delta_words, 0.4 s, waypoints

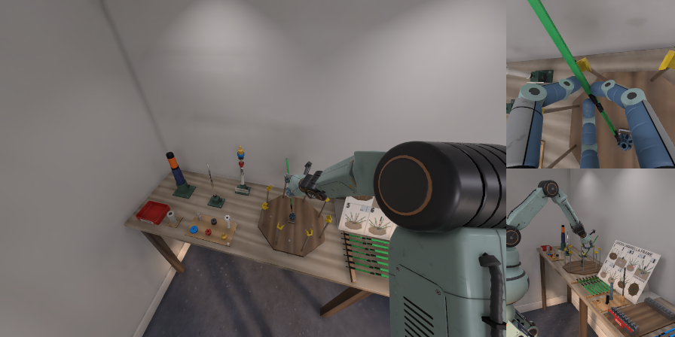R 173 582 536, -17 72 67, 61 61 -50, 18, tips 0 -22 147, 7 5 146, -20 9 147. Base. Camera 740, 0 67 75, 100 0 0

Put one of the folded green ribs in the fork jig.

R left 1 down 2 near 1 ccw 1 close 15t500501500i493496496m503502500 B500500500
